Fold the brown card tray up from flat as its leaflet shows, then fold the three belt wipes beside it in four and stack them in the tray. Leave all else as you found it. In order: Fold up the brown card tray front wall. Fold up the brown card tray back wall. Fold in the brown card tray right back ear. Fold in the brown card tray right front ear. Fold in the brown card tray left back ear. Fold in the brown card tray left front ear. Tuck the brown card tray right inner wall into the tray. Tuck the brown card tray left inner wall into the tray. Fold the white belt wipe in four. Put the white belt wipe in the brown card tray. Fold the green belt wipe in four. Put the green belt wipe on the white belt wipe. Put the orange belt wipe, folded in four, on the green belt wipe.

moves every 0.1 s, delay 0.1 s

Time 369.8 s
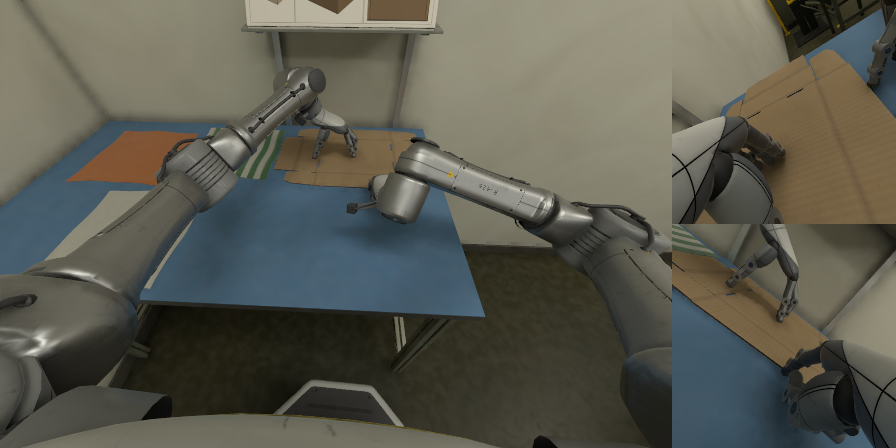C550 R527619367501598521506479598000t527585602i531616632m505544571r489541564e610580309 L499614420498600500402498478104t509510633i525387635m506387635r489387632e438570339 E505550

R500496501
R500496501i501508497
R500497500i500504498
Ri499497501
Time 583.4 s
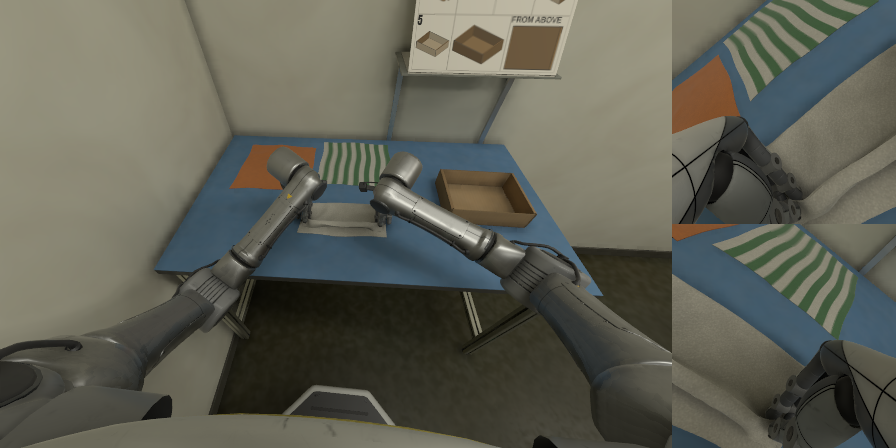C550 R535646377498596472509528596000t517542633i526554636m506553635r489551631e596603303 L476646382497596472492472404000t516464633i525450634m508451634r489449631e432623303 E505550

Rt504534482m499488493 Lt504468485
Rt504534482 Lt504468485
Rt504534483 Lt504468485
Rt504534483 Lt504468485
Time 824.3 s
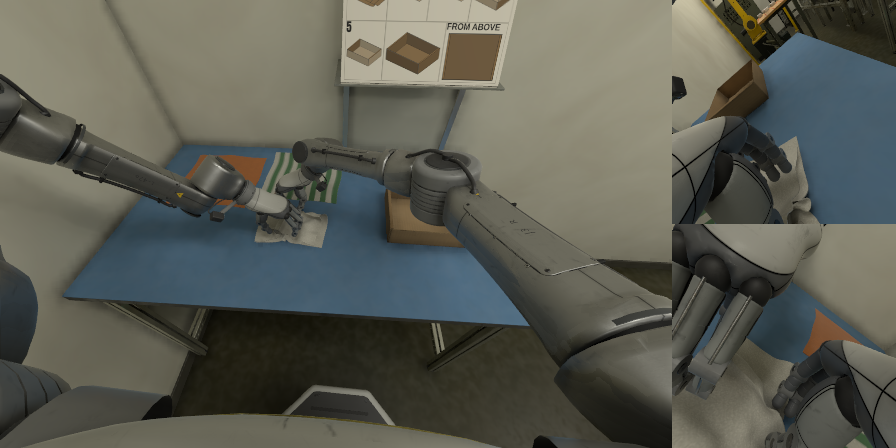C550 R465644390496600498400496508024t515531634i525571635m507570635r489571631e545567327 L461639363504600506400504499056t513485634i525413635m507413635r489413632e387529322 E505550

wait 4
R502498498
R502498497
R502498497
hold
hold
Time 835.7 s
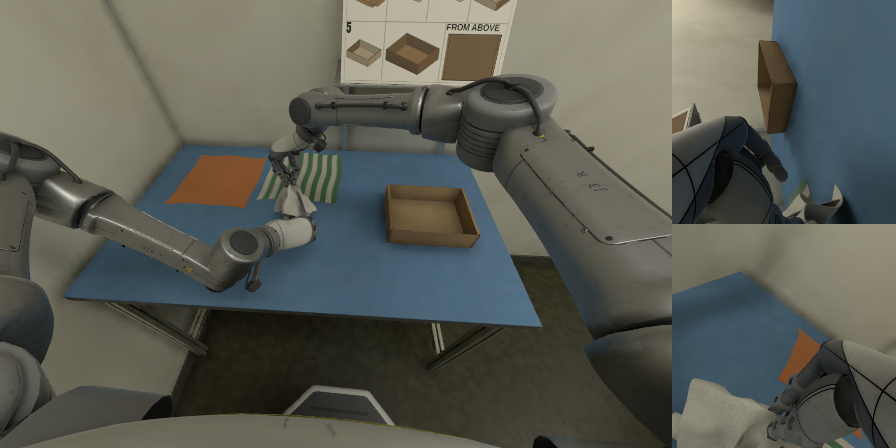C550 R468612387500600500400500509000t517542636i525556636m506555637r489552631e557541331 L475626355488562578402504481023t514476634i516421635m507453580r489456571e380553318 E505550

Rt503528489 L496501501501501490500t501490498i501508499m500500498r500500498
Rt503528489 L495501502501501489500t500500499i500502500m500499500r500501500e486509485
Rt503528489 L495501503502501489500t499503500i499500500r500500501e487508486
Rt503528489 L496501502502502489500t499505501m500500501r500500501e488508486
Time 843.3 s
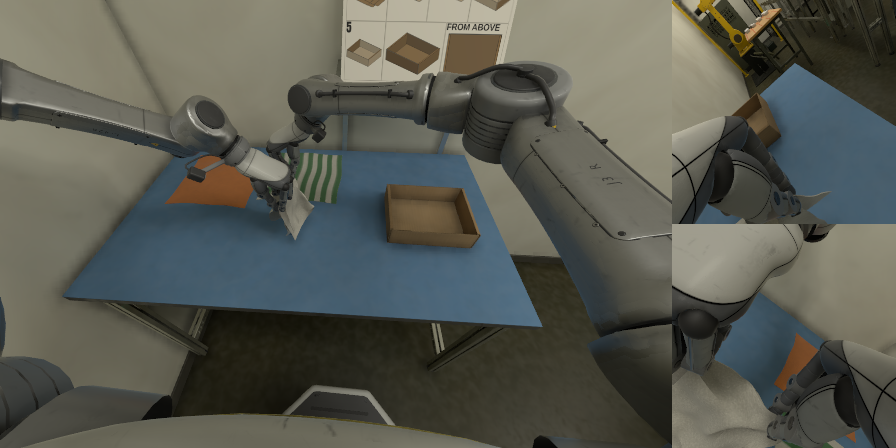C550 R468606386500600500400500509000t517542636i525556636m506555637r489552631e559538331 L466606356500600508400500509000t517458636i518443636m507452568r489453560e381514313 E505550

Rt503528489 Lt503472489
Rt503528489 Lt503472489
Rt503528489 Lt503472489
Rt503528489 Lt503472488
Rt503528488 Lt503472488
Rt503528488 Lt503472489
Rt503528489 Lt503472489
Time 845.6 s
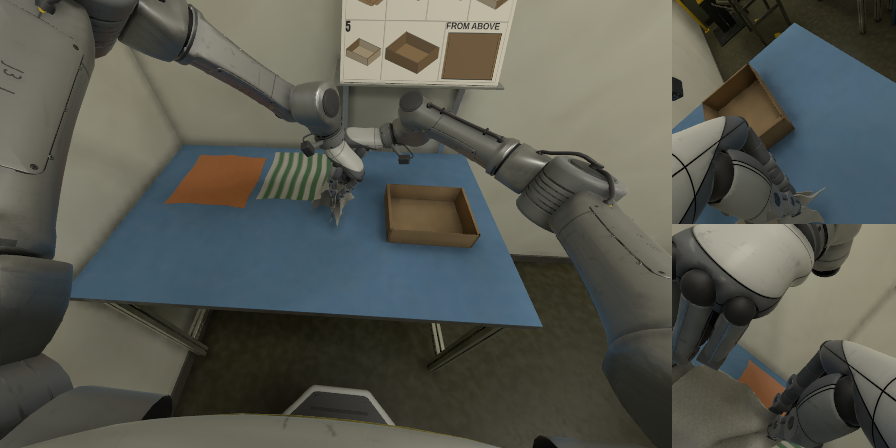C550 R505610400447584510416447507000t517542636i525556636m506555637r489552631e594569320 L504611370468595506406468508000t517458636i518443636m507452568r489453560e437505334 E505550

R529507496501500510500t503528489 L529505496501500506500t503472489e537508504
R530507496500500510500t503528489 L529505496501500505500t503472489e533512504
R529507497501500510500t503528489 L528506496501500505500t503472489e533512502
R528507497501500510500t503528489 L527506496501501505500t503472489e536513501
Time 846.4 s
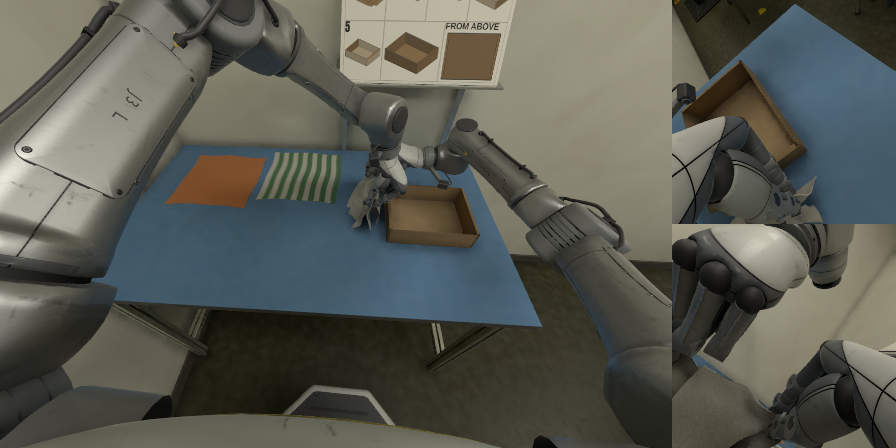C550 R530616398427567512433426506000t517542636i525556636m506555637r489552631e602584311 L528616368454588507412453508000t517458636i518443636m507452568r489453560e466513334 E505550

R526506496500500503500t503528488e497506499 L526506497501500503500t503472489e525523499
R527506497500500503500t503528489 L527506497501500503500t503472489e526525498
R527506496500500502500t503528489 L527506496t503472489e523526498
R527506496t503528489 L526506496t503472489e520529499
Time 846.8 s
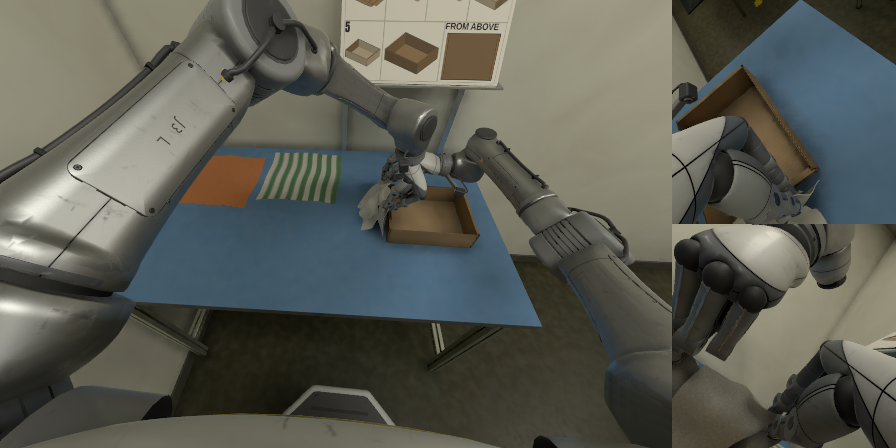C550 R542619397424564513436423506000t517542636i525556636m506555637r489552631e603586309 L540620367450586508414450508000t517458636i518443636m507452568r489453560e477522333 E505550

R526506496t503528489 L525506496t503472489
R526506497t503528489 L525507496t503472489
R522505497t503528489 L522505497t503472489
R516503496t503528489 L516504497t503472489
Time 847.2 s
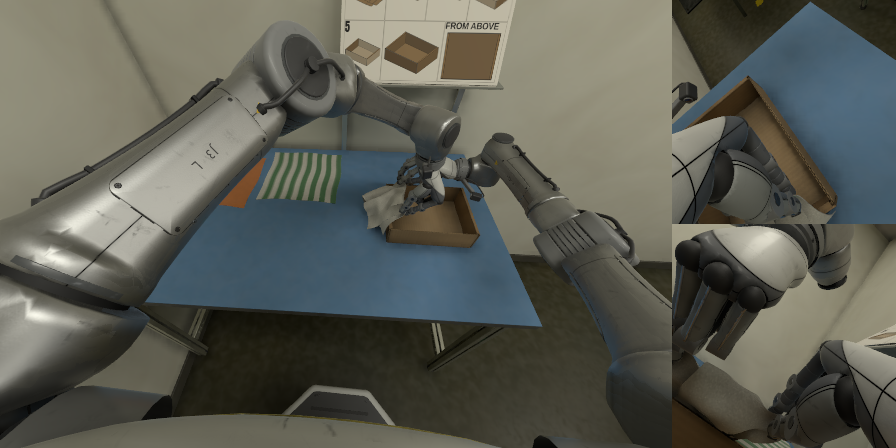C550 R553622396424564513436423506000t517542636i525556636m506555637r489552631e604585309 L551622366450586508414450508000t517458636i518443636m507452568r489453560e485531330 E505550

R508500497t503528488 L508502497t503472489
Rt503528488 Lt503472489
R498498498t503528488 Lt503472489
Rt503528489 Lt503472489
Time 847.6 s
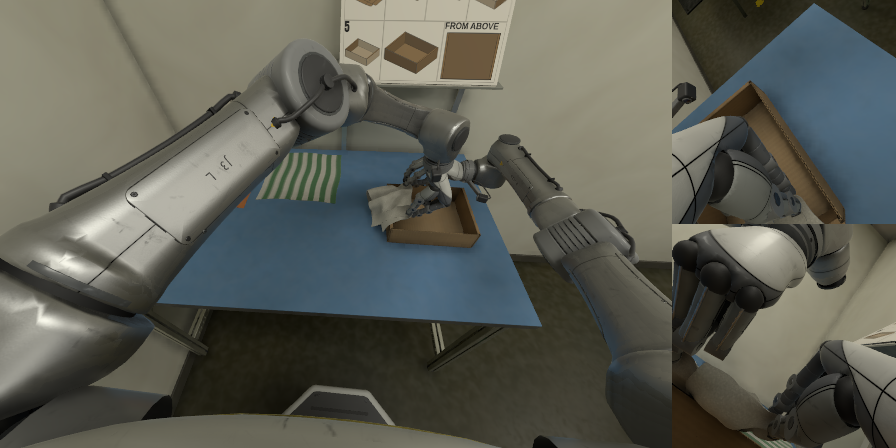C550 R556623396424564512436423506000t517542636i525556636m506555637r489552631e604585309 L553623366450586508414450508000t517458636i518443636m507452568r489453560e487532330 E505550

Rt503528489 Lt503472489
Rt503528489 Lt503472489
R498498498t503528489 L498499499t503472489
R497498498t503528489 L497499499t503472489
R497498498t503528489 L497499499t503472489
Rt503528488 Lt503472489
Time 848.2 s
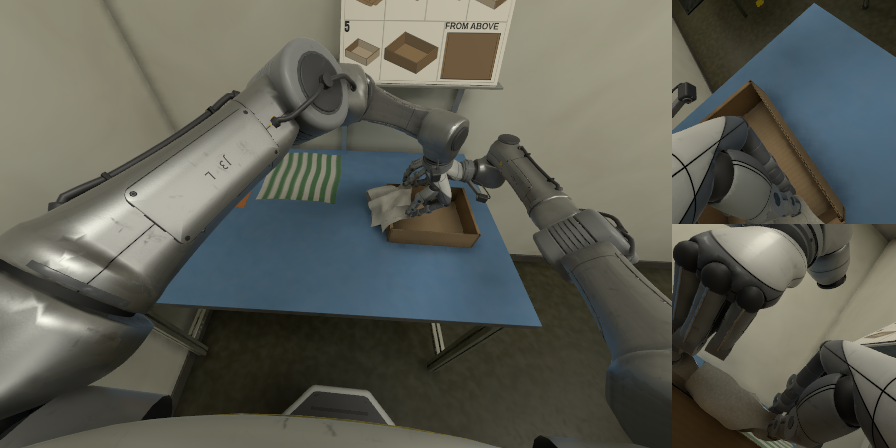C550 R555623396424564512436423506000t517542636i525556636m506555637r489552631e604585310 L553623366450586508414450508000t517458636i518443636m507452568r489453560e487532330 E505550

R498498498t503528488 Lt503472489
Rt503528489 Lt503472489
R499498498t503528489 Lt503472489
R502500498500500499500t503528489 L502500498500500499500t503472489
R506502497500500497500t503528489 L506502498500500498500t503472489
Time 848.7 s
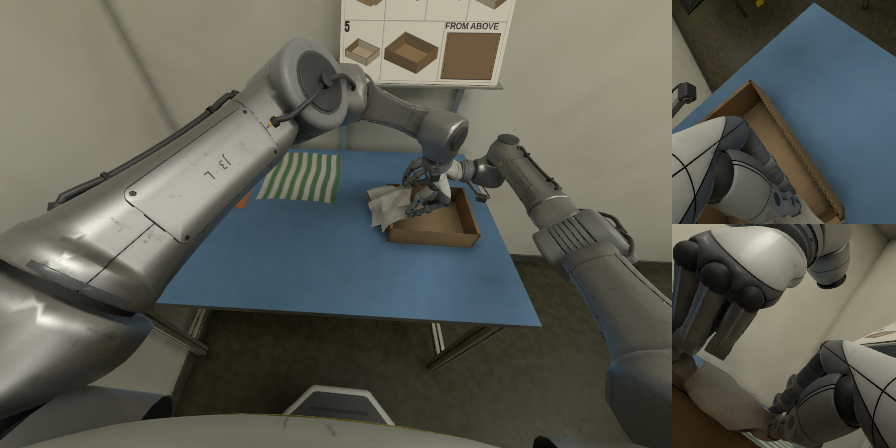C550 R556623396425565512436424506000t517542636i525556636m506555637r489552631e603585310 L553624366451587508414450508000t517458636i518443636m507452568r489453560e487532330 E505550

R509503497500500495500t503528488 L509505498499500496500t503472489
R512504497500500494500t503528488 L512506497499500495500t503472489
R513504497500500494500t503528488 L513506497500500495500t503472489
R513504496500500494500t503528489 L513506497500500495500t503472489
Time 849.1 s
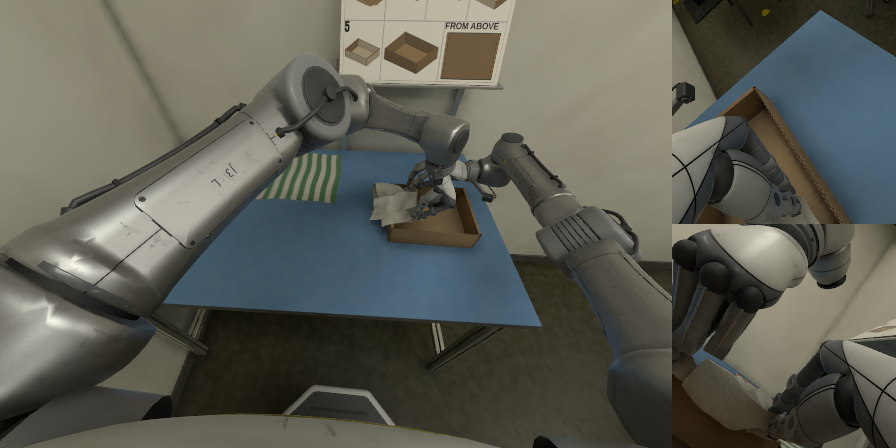C550 R561626396430570512430429506000t517542636i525556636m506555637r489552631e605583310 L559626365456590507411456508000t517458636i518443636m507452568r489453560e488537329 E505550

R512505496499500494500t503528489 L512506497500500495500t503472489
R512505496499500493500t503528489 L512506498500500495500t503472489e503524498
R511506497500500492500t503528489 L512507498500500494500t503472489e500526499
R511506497500500492500t503528489 L511508497500500494500t503472489e501525499
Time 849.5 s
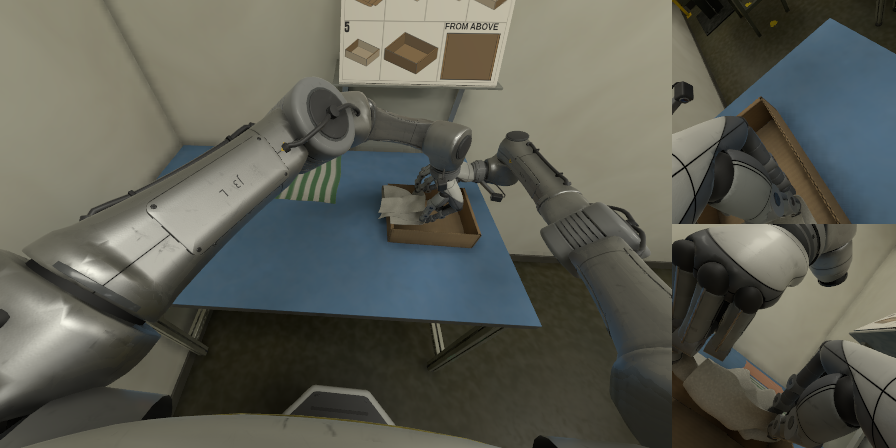C550 R567629395437577511423436507000t517542636i525556636m506555637r489552631e606581310 L565630365463593507408463508000t517458636i518443636m507452568r489453560e489545329 E505550

R511506497499500491500t503528489 L511508497500500493500t503472489
R511505496499500490500t503528488 L511508497500500493500t503472488
R510506496500500489500t503527488 L510508498500500493500t503472488
R510507496500500489500t503527488 L510508498499500492500t503472489
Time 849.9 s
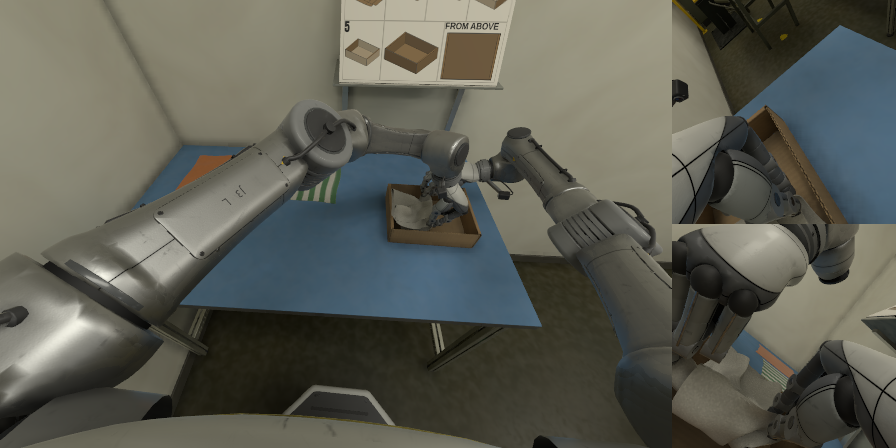C550 R573633395448585510415447507000t517542636i525556636m506555637r489552631e608580309 L571634364472596506404472508000t517458636i518444636m507452568r489453560e489551329 E505550

R510508497499500489500t503528489e499492503 L510509497499500492500t503472489
R508508497499500488500t503528489e501491503 L509510497500500492500t503471489
R508508497499500488500t503528489 L509509498500500492500t503471489
R508509497499500487500t503528489 L509510497500500492500t503472488
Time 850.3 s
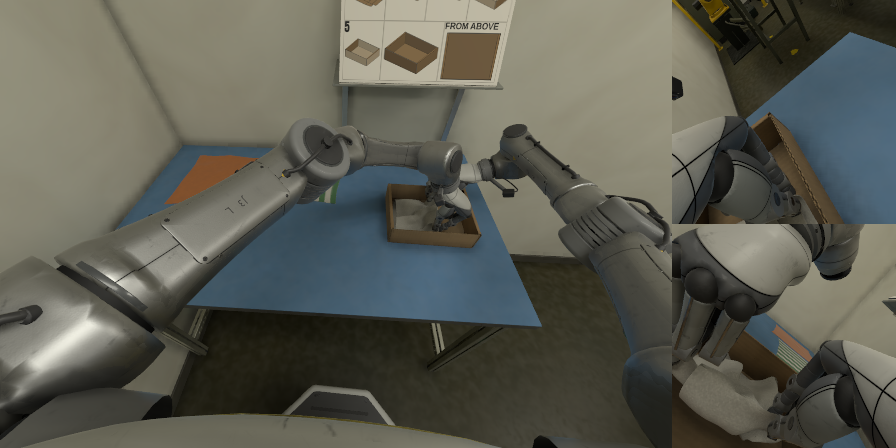C550 R578638394463593508408463508000t517542636i525556636m506555637r489552631e611577308 L576639364483598505402483509000t517458636i518443636m507452568r489453560e488557329 E505550

R508510497499500487500t503528489 L509511497500500492500t503472488
R507509498500500487500t503528489 L508510498500500492500t503472488
R505507498500500490500t503528489 L505508498499500493500t503472489
R502505498500500493500t503527489 L502505498500500495500t503471489
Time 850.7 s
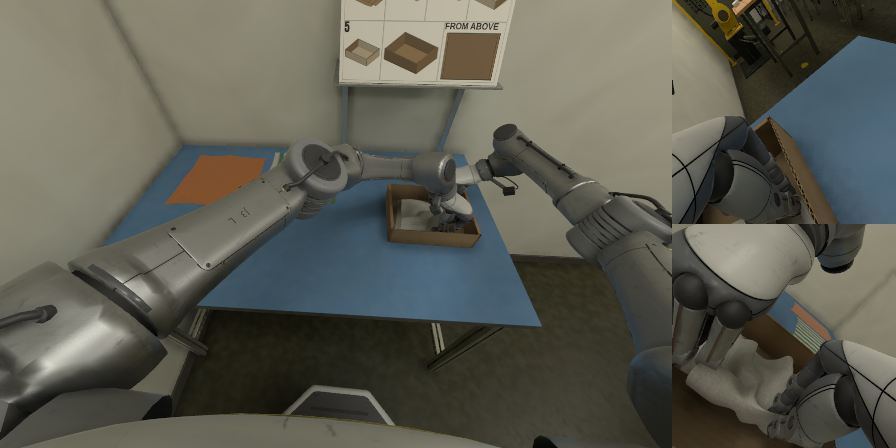C550 R582643394480598507403479508000t517543636i525556636m506555637r489552631e612576308 L581643364494600504401494509000t517458636i518444636m507452568r489453560e487565328 E505550

Rt503527489 L500503498500500497500t503471489
Rt503527489 Lt503471488
Rt503527489 L498499498t503472488
Rt503527489 Lt503472488
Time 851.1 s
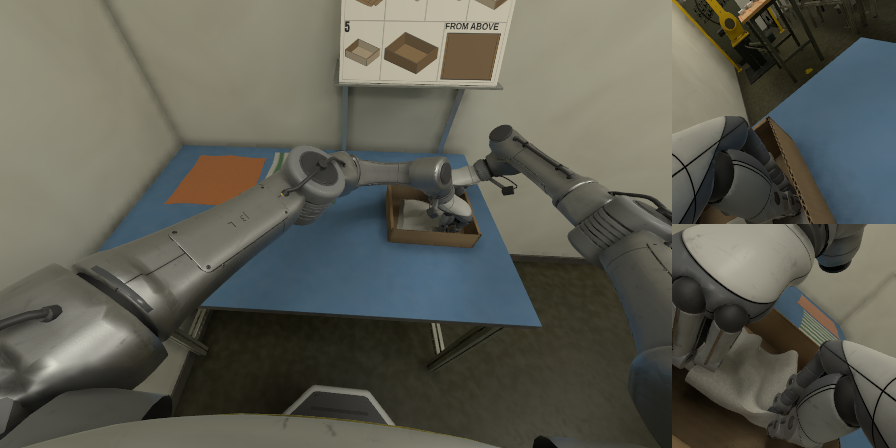C550 R583643394483598507402482508000t517543636i525556636m506555637r489552631e613576308 L581644364496600504400496509000t517458636i518444636m507452568r489453560e487566328 E505550

Rt503527489 Lt503472488
Rt503527489 Lt503471489
Rt503527489 Lt503471489
Rt503527489 Lt503471489
Rt503527489 Lt503472488
Rt503527489 Lt503472488
Rt503527489 Lt503472488
Rt503527489 Lt503472488
Rt503523491i497488495m501493496r500503501 L498498497t503476490i504522490m500500501r500501501
Rt500506496i500504500m501505498r500512501 Lt500493496i501505497m500501506r500502505
Rt498488499i500515500m501520501r500518501 Lt498511499i499486500m500502509r500503508
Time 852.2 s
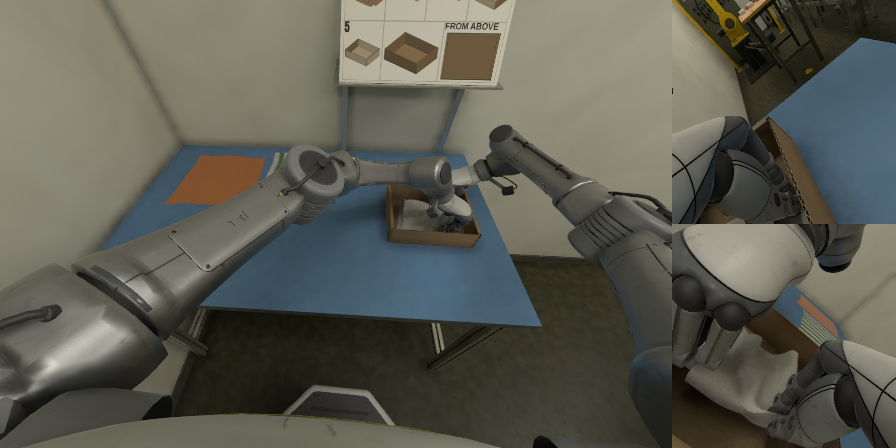C550 R583643394483598507402482508000t517543635i525557636m507556637r489554632e613576308 L581644363496600504400496509000t517458635i518443636m507452569r489454561e486566328 E505550

Rt497483499i500518499m499515499r500518499 Lt497516499i498482499m500500507r500501506
Rt497481500i500517498m500514499 Lt497518500i498480500m500499504r500501506
Rt499491500i500508499r500507499 Lt499509500i499491500m500500502
Ri500502500m500503500 Lt500502500m500500502
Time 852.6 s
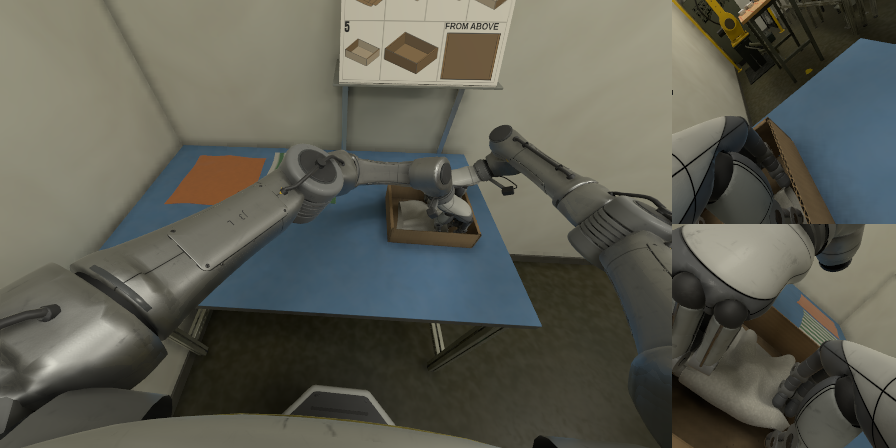C550 R583644394483598507402482508032t515526634i525576635m507574635r489573631e613576308 L581644363496600504400496509020t514474634i516424635m507452577r489456570e486566328 E505550

R499498498 Li500501500m500500502
Ri500499500 L498498499m500500502
Ri500499500
R499497498 L498497499
R499496498
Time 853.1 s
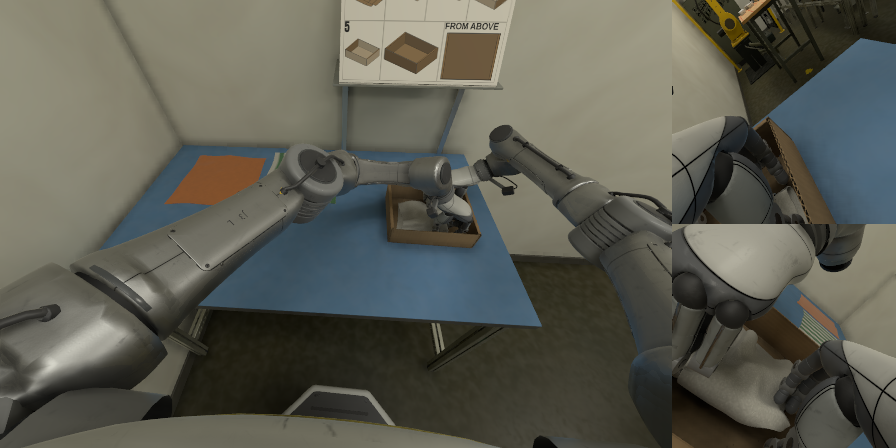C550 R583643394483598507402482508034t514525634i525576635m506576635r489576631e613576307 L581644363496600504400496509020t514474634i516424635m507453580r489457571e486566328 E505550

R499496498 L499496498
R498496499 L499496498
R498495499 L498495498
R499494498 L498494498
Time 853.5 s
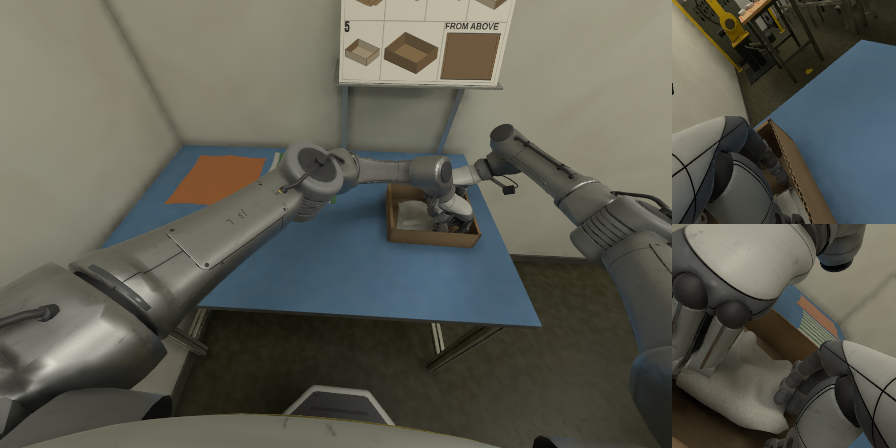C550 R583642394483598507402482508034t514525634i525576635m506576635r489576631e613575307 L581643363496600504400496509020t514474634i516424635m507453580r489457571e486565328 E505550

R499492498 L498489498
R499491498 L498481498
R499488498 L496472498500497499500
R499485498 L492464497499494498500
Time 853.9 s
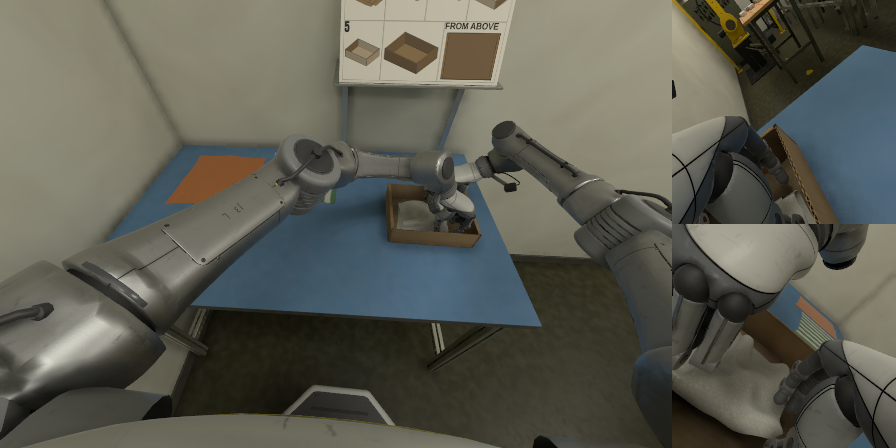C550 R583640394483598507402482508034t514525634i525576635m506576635r489576631e615574307 L581637363496600504400496508020t514474634i516424635m507453580r489457571e483558331 E505550

R498483499 L488460497498490498500e481460512
R499483499499501499500 L484460496497487498500
R499487498 L486472496497490498500
R499494498500500500500 L493487498
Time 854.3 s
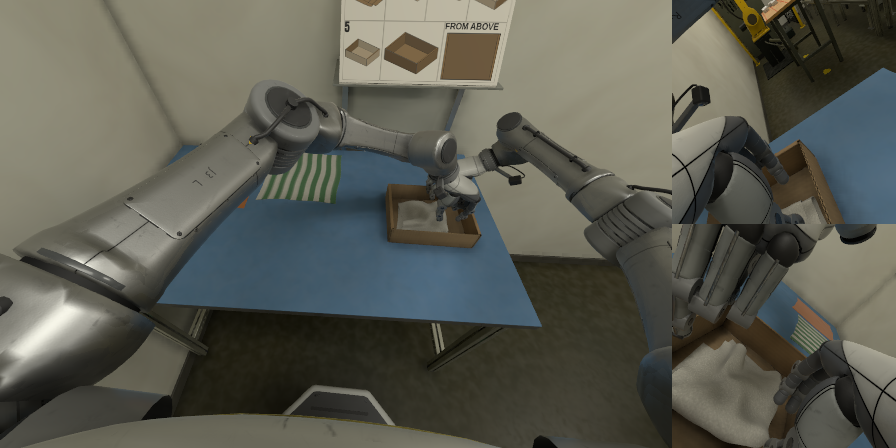C550 R583633394484598507402483509034t514525634i525576635m506576635r489576631e617571306 L576621362499600501400499493020t514474634i516424635m507453580r489457571e474540336 E505550

L498497499
hold
hold
hold
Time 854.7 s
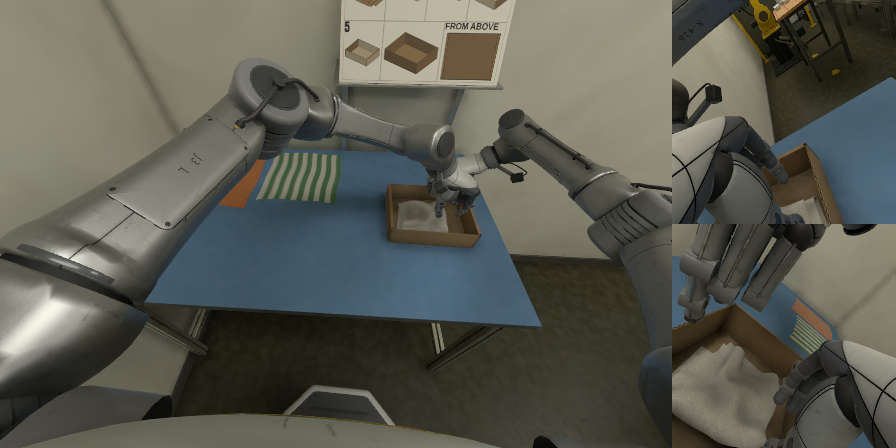C550 R583633394483598507402483509034t514525634i525576635m506576635r489576631e617571306 L575620362500600500400500491020t514474634i516424635m507453580r489457571e474539336 E505550

R494500498 L495504500501502502500
R490502498500500501500 L492510503501505505500
R486504498 L490516506501508508500
R483506498501500501500e494504505 L488520507502510510500
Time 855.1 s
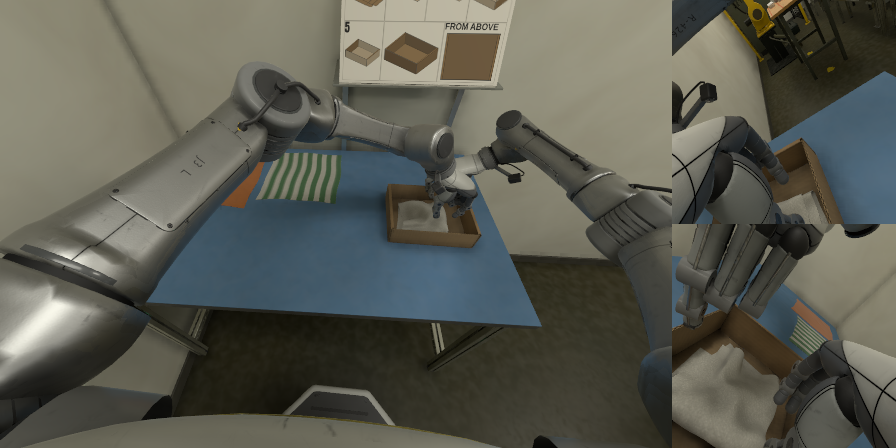C550 R581634394482598507402482509034t514525634i525576635m506576635r489576631e616572306 L573623363495600501400495496020t514474634i516424635m507453580r489457571e476543336 E505550

R481506498501500501500 L489523505502509509500
R482506498501500502500 L490524504502507507500
R483508498 L493525502502504504500
R485510498500500501500 L497526500
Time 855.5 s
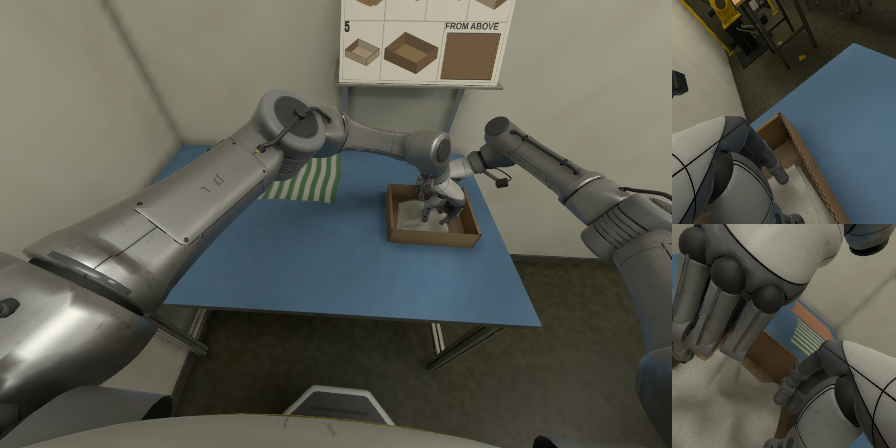C550 R573637393480598507402480509034t514525634i525576635m506576635r489576631e615575306 L569634366483598505402483508020t514474634i516424635m507453580r489457571e480551333 E505550

R490509498 L498521499
R496508499 L499514498
L499506499
R499500498
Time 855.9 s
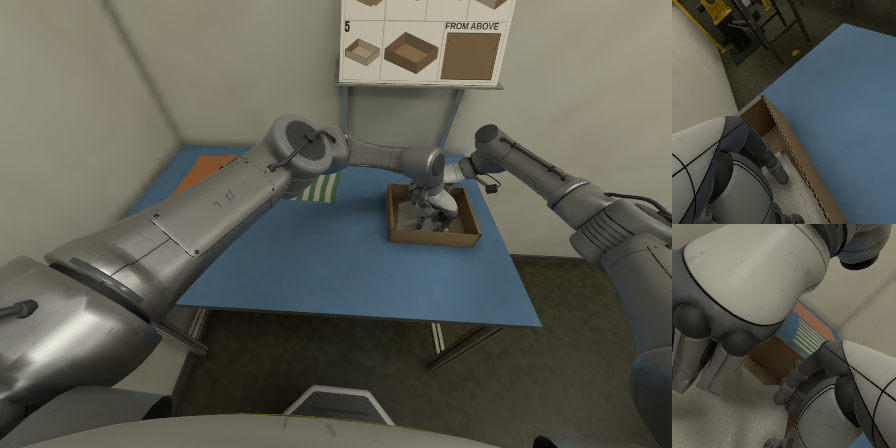C550 R570641393480598507403479509034t514525634i525576635m506576635r489576631e613577307 L569642366483598505402482509020t514474634i516424635m507453580r489457571e482557332 E505550

hold
hold
R499502499 L498501499
R499506499 L498504499
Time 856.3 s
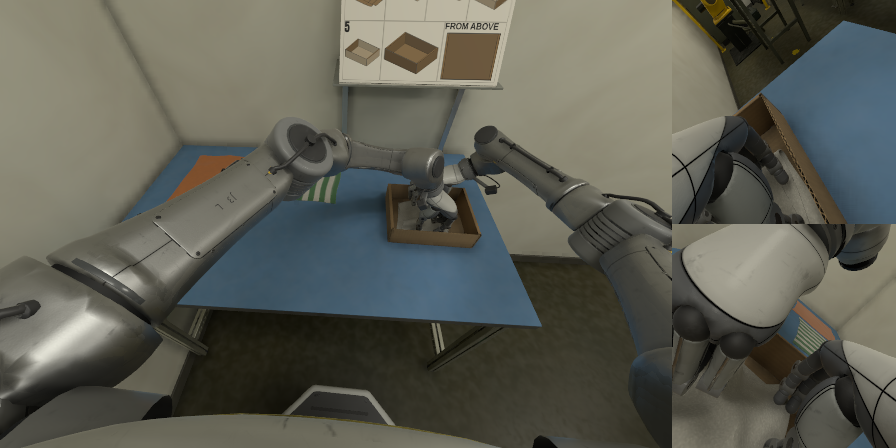C550 R570641393480598507403479509034t514525634i525576635m506576635r489576631e613577307 L569642366483598505402482508020t514474634i516424635m507453580r489457571e482557332 E505550

R499507498 L499505498
R499505498 L499505498
R499503499 L499503499
R499502499 L498502499
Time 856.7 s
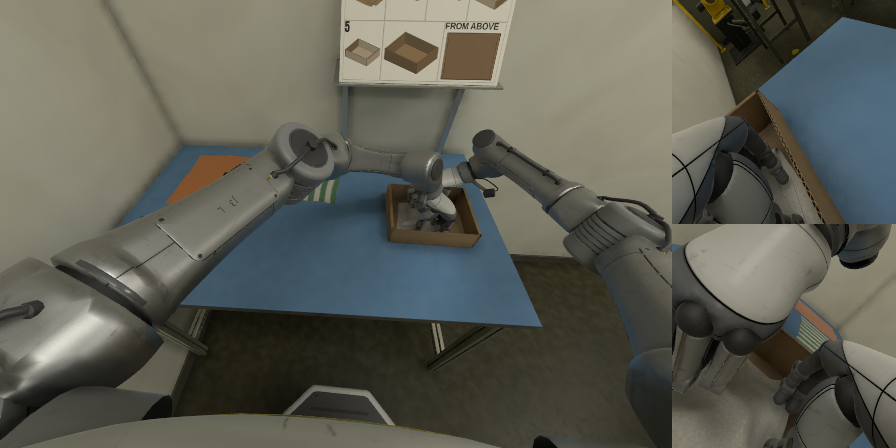C550 R570645393480598507403479509034t514525634i525576635m506576635r489576631e612578307 L569645366483598505402483508020t514474634i516424635m507453580r489457571e482559331 E505550

R499502499
hold
hold
hold
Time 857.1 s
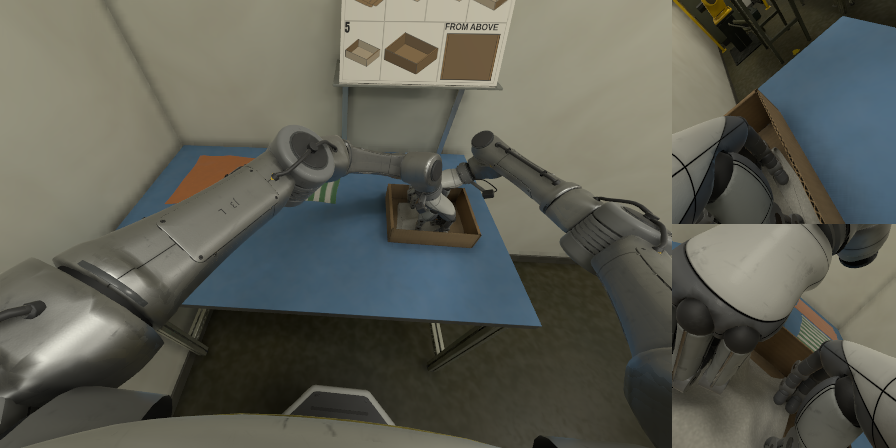C550 R570645394480598507403479509033t515527634i525576635m506576635r489576631e611579308 L569645367483598505402483508020t514474634i516424635m507453580r489457571e482560332 E505550

R500501498 L500501498
R502501498 L503501498
R503501498 L504500497i500499501
R503500498 L504500497
R503500498t499496501 L505500497
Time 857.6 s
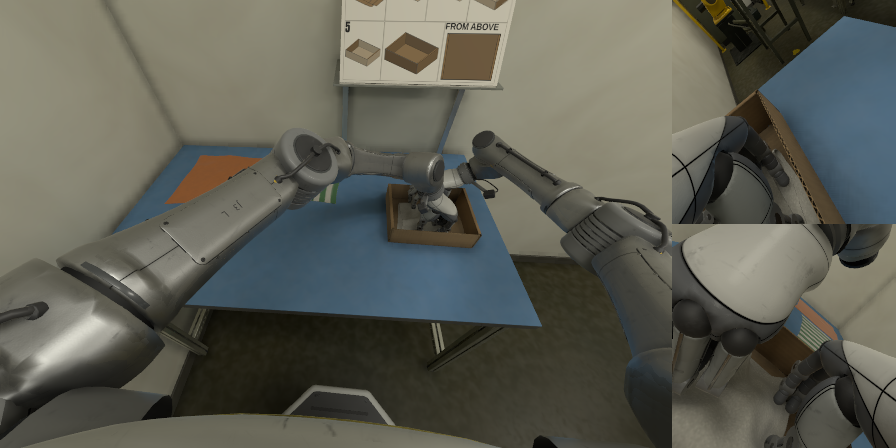C550 R571645394480598507403479508031t515529634i525576635m506576635r489576631e612579307 L571645366483598505402483508018t514474634i517427635m507453580r489457571e485561330 E505550

R503500498t499495501 L505500497i499496501
R504500498 L505500497i499494501
R504500498t499494501 L504500497i499494501
R504500498t499494501 L504500497i499494501
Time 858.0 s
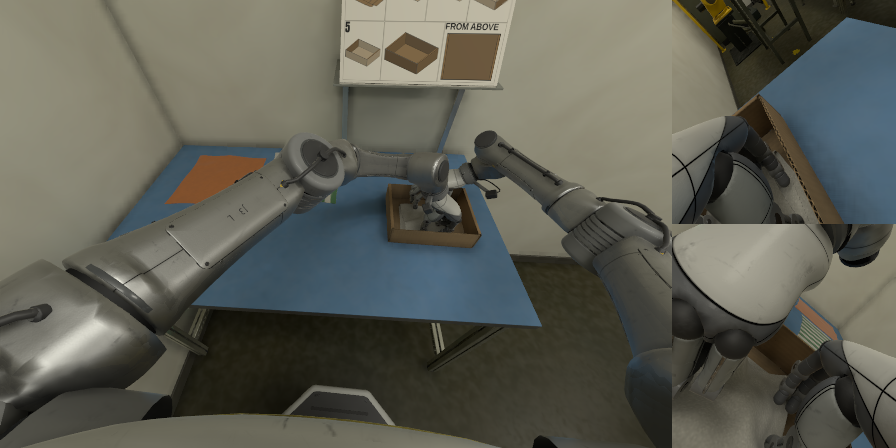C550 R573645393480598507403479508031t515528634i525576635m506576635r489576631e612579307 L573645366483598505402483508018t514474634i516427635m507453580r489457571e488562328 E505550

R503500498t499493501 L505501497i499493501
R503501498 L505501497
R503501499 L504500497
R502501499t499493501 Li499492500
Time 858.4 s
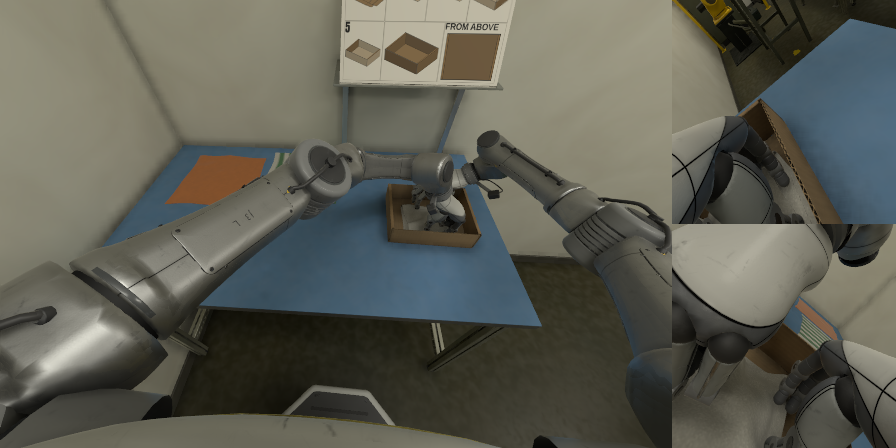C550 R574645393480598507403479508032t515527634i525576635m506576635r489576631e612579307 L576645366483598505402483508019t514474634i516426636m507453580r489457571e490563327 E505550

L500501498
hold
Rt499492501
Li500494501
R501499499 L499499498
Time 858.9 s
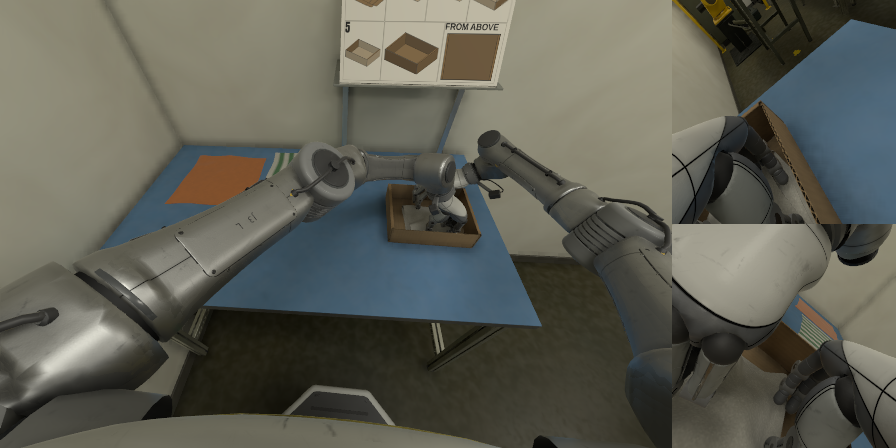C550 R574645393480598507403479508033t515527634i525576635m506576635r489576631e612579307 L576645365483598505402483508020t514474634i516424635m507453580r489457571e491564326 E505550

R501494498 L499495498
R500489498t499493500 L498490498
R497483499501500497500t500498500e504488502 L495486499500500497500
R493480499501500492500t501504499 L490485500499500492500i500503500
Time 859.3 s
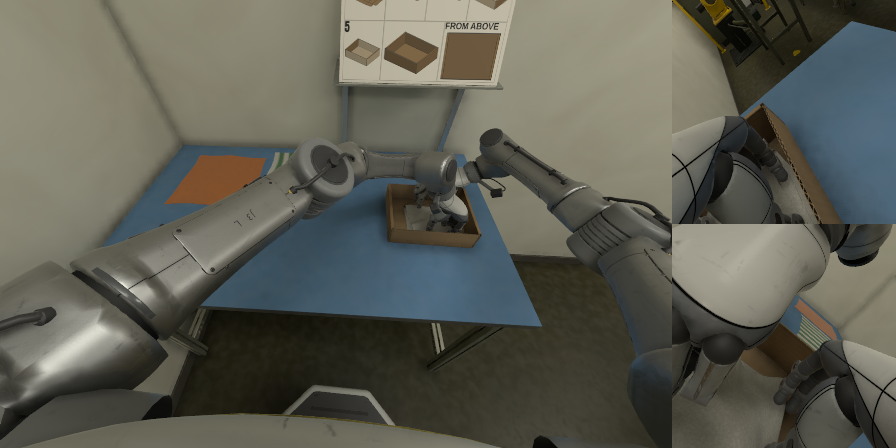C550 R574642393480598507402480509040t513519635i525576635m506576635r489576631e614576306 L576643365483598505402483508022t514474634i516419636m507453580r489457571e487560328 E505550

R490484498500500487500t501506499 L486488500499500488500i500505500
R489490499500500484500 L484494500498500486500i500505500
R490493500501500483500 L484497501498500484500
R489494500501500483500 L485497501498500485500
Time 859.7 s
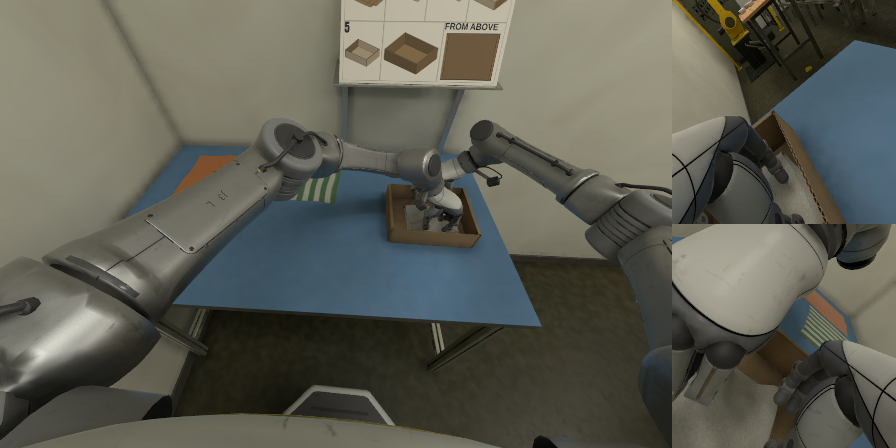C550 R572637393500600508400500508035t514525634i525576635m506576635r489576631e616569307 L572639366501600504400501509020t514474634i516423636m507453580r489457571e471560336 E505550

R487495499501500484500 L482498501499500488500
R486495499501500486500 L481500501499500491500
R487498499501500491500 L483502501
R489501499 L488502500
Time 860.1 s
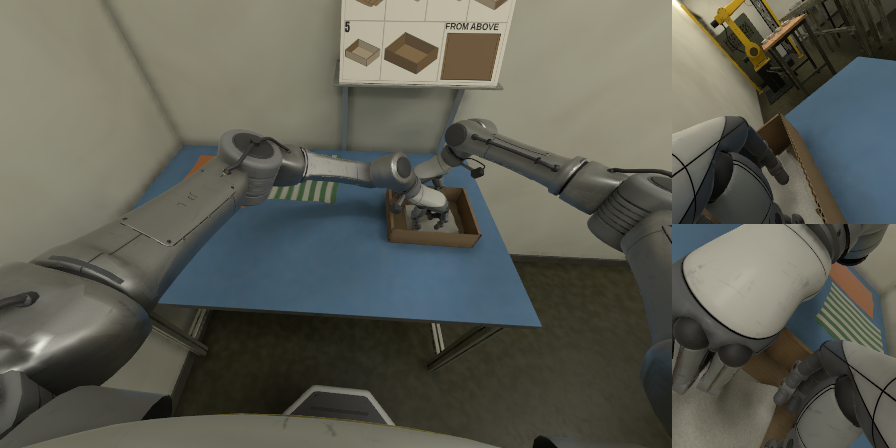C550 R568636394522597509403521509034t514525634i525576635m506576635r489576631e614565311 L566639366517599502402516508020t514474634i516424636m507453580r489457571e458566338 E505550

R493501499 L494501499
hold
hold
hold
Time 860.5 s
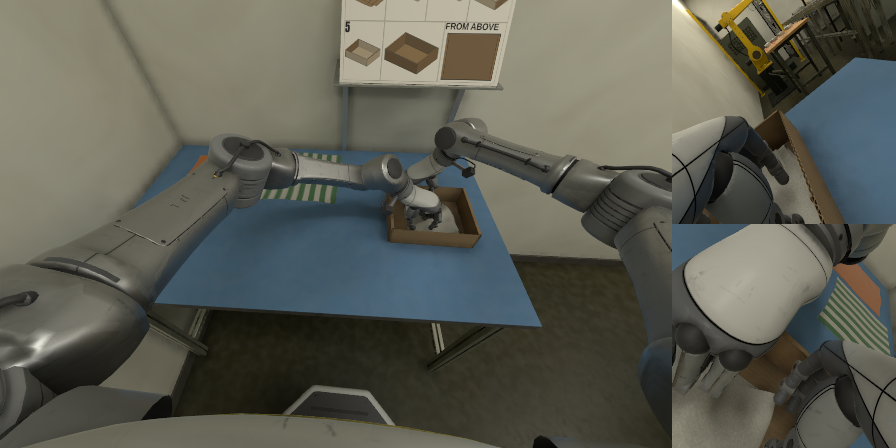C550 R566636394523597509403522509034t514525634i525576635m506576635r489576631e613565311 L564640367517599502402517508020t514474634i516424636m507453580r489457571e456567338 E505550

hold
L499498499
R499499500
L500499500
R499499499
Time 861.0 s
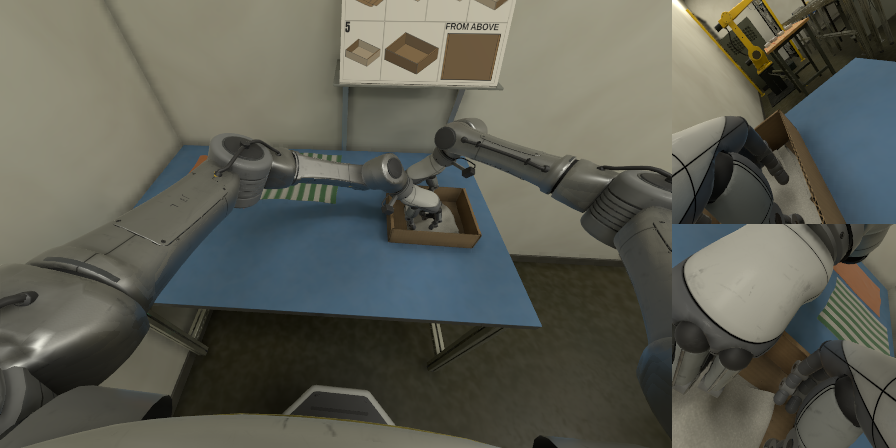C550 R566636394523597509403522509034t514525634i525576635m506576635r489576631e613565311 L564640367517599502402517508020t514474634i516424636m507453580r489457571e456567338 E505550

L499499499
hold
R499500499 L498499500
R497504498 L498503504
R496508497 L498507508
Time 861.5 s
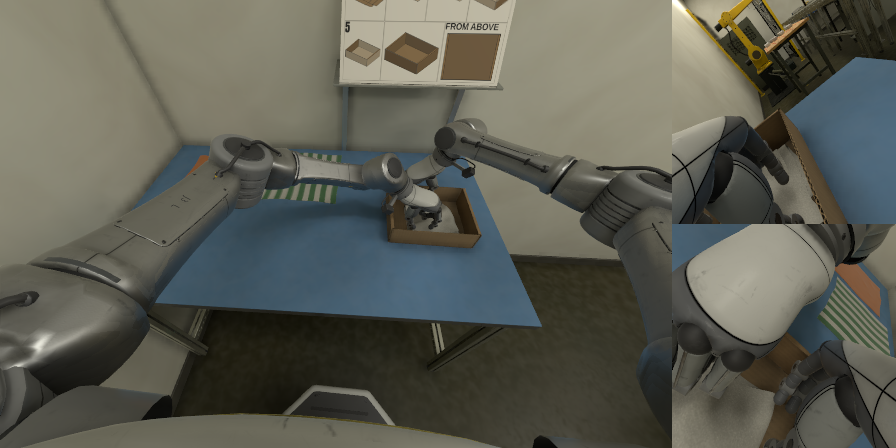C550 R566637394523597509403522509034t514525634i525576635m506576635r489576631e612566311 L564640368517599502402517508020t514474634i516424636m507453580r489457571e457568338 E505550

R497511498e494504503 L498509508500500499500
R498511499 L499509505
R499509499 L499507501
R499508498 L499505499501500500500
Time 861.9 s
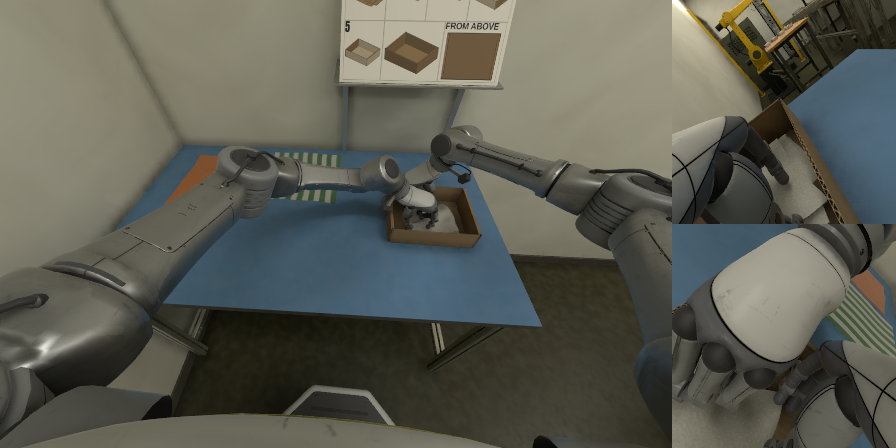C550 R565642394523597509403522509034t514525634i525576635m506576635r489576631e611567311 L564644370518598501402517509020t514474634i516424636m507453580r489457571e459572336 E505550

R499506498 L499504499
R499505498 L499502499
R500504499m500499500r500499500 L499501499
Rt500505499i500498499m500498499r500495500
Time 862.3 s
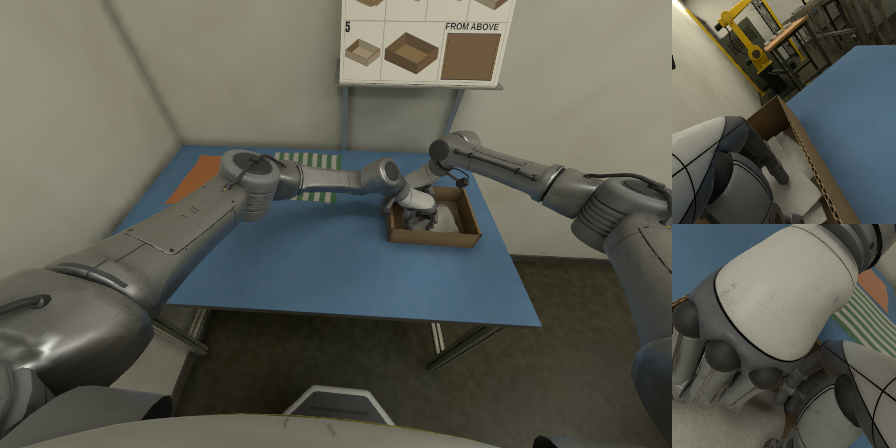C550 R565645394523597509403522509034t514525634i525575635m506576635r489576631e611569312 L564645371517598502402517509020t514474634i516424636m507453580r489457571e459573336 E505550

R500501499t501509498i500496499m500497499 L499501499
Rt500509498i500496499m500497499r500496500
Rt500505499
Rt499500501i500499501m500499500r500498500
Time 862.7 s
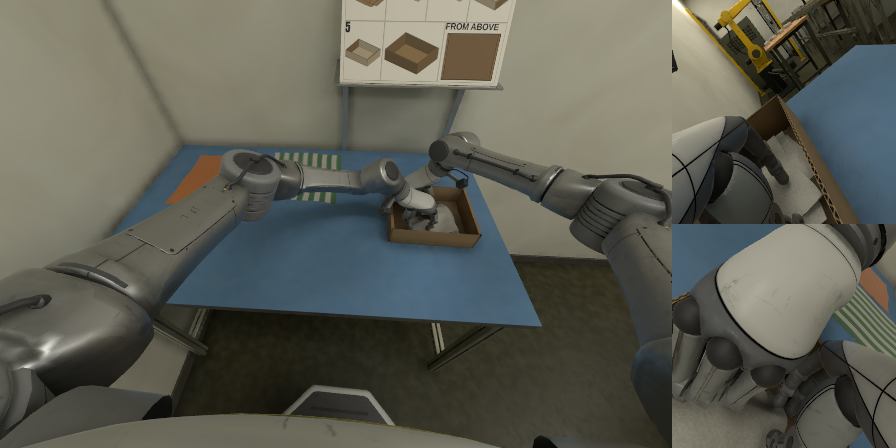C550 R565645394523597509403522509021t516534632i525571634m506572634r489570631e611569312 L564645371517599502402517509019t515474634i516424636m507453580r489457571e459573336 E505550

Rt499498501i500500501
Rt499496501i500501501r500498500
Rt499498501i500501501m500499501r500498500
Rt499498501 Lt500501500
R500500499r500498500 L500501498
R501500498i500500501m500499500r500498500 L502501498
Rt500501500m500499500 L504501497
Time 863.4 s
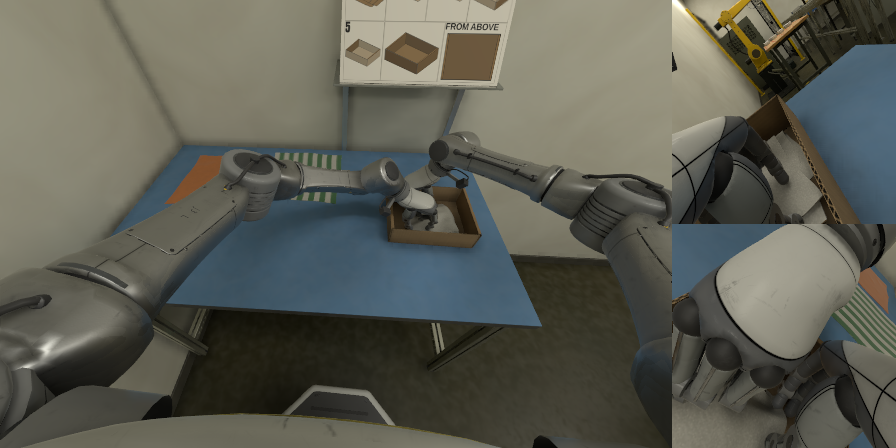C550 R565645394523597509403522509025t515530634i525571635m506571635r489567631e611569312 L564645371517598502402517509020t514475634i516424636m507453580r489457571e460573336 E505550

R502501498m500499500r500498500 L505501496
R502501497i500499500m500498500 L505501496t500499500
R502501497 L505501496t500498500
R502501498r500499500 L505501496
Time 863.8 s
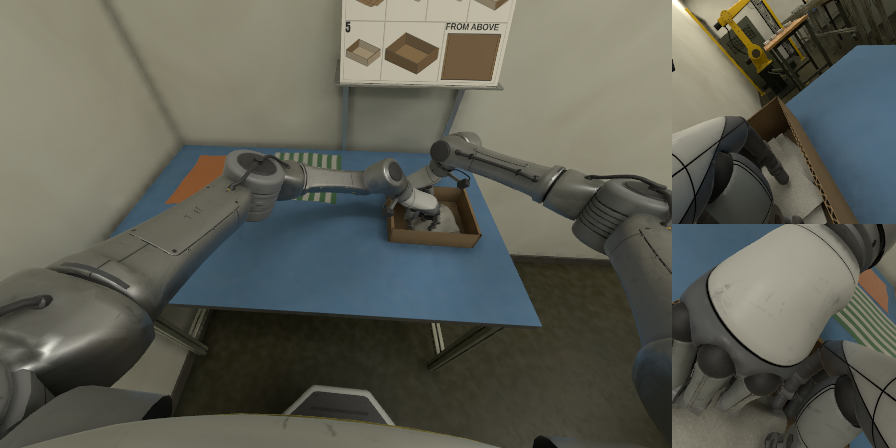C550 R566645393523597509403522509022t515531634i524569636m506569635r489565631e612569311 L566645370517599502402517509021t514476634i516424636m507453580r489457571e462573335 E505550

R502500498t500501500 L505501496
R502500497 L505501496
R502500497m500499500 L504501496t501497500
Rr500499500 L503501496
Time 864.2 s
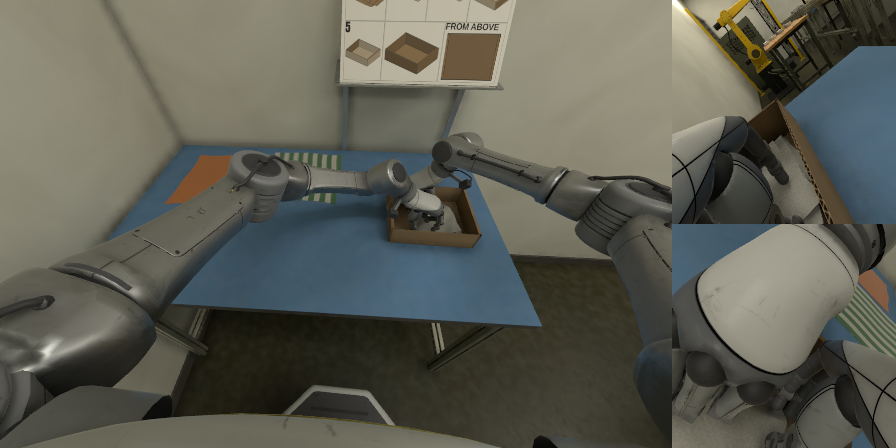C550 R567645392523597509403522509021t515531634i524568635m506569635r489564631e613569310 L568645369517599502402517509021t514476634i516424636m507453580r489457571e464573335 E505550

hold
Rt500501500
Ri501500500
hold
Rm500499500 L501501498
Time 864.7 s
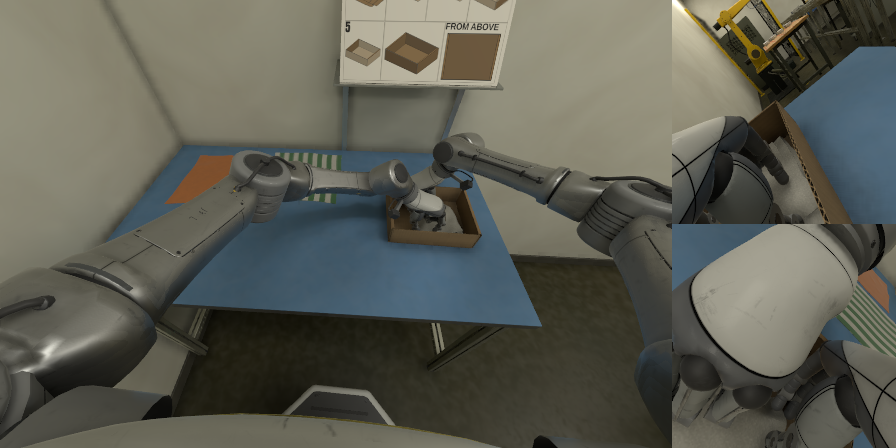C550 R568645392523597509403522509020t516532634i525568635m506568635r489563631e613569310 L569645369517599502402517509020t514475634i516424636m507453580r489457571e464573335 E505550

R500500499 L503500497
Rr500499500 L505500497t501497500
L505500497
R500500498 L505500497t500498500
